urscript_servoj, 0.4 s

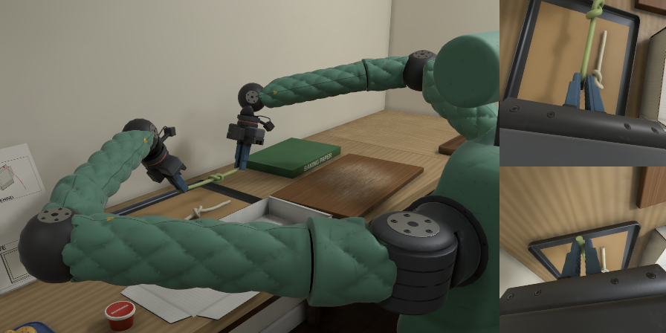R joints 112 30 -112 87 -56 69 -51, 863 -52 86, -5 30 -95, -99 -16 1, 9. L joints 95 52 -89 99 -66 65 -38, 826 183 89, 9 -57 -81, -99 -15 0, 9. Torso joints 546. Camera -317 882 599, 73 -60 -32, -64 -77 -2
servoj([1.9525, 0.5195, -1.9630, 1.5132, -0.9860, 1.2002, -0.8933]) # right
rq_move(234) # right
servoj([1.6548, 0.9045, -1.5511, 1.7342, -1.1538, 1.1282, -0.6549]) # left
rq_move(235) # left
set_torso([0.546])

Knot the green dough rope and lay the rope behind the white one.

servoj([1.9044, 0.3445, -1.9439, 1.3438, -0.9730, 1.1908, -0.8620]) # right
rq_move(239) # right
servoj([1.6279, 0.9421, -1.5333, 1.5776, -1.0927, 1.2230, -0.8647]) # left
rq_move(237) # left
